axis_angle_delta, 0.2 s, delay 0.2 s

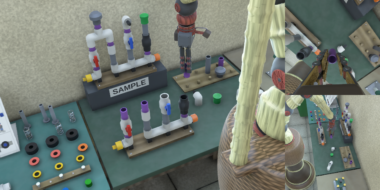R 543 66 251, 0 -1 -100, 79 -61 1, 24. Base. Camera -493 565 1087, 73 -21 -65, -34 -94 -9

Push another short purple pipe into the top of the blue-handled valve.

position: -5.7 7.7 4.3; rotation: 0.48 0.81 0.34 0.7; gripper: 0.0
base: 0.0 0.0 0.0
